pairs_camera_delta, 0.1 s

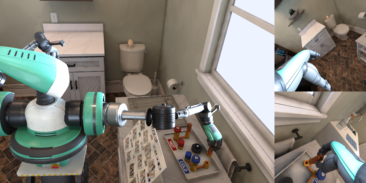R 400 291 1202, -5 83 56, 55 49 -68, 17, tips 15 32 123, 23 65 125, 5 63 124, -10 43 56, -22 41 51. L -501 -169 1365, -4 83 56, 6 56 -83, 96, tips 15 12 123, 21 -106 124, 4 -106 125, -13 -107 122, -28 -104 102. Base. Camera 1884, 4 -83 -56

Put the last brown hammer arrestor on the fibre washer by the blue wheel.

R: position x=-1 y=+3 z=-7 rotation rx=+0.5 ry=-9.1 rz=-6.2 grip=-15 thumb thumb_x=+2 thumb_y=+23 thumb_z=-9 index index_x=-1 index_y=-13 index_z=-4 middle middle_x=+0 middle_y=-11 middle_z=-5 ring ring_x=+0 ring_y=+0 ring_z=+0 little little_x=+0 little_y=+0 little_z=+0 | L: position x=+0 y=+0 z=-1 | base forward=+0 left=+0 turn_left=+0.0
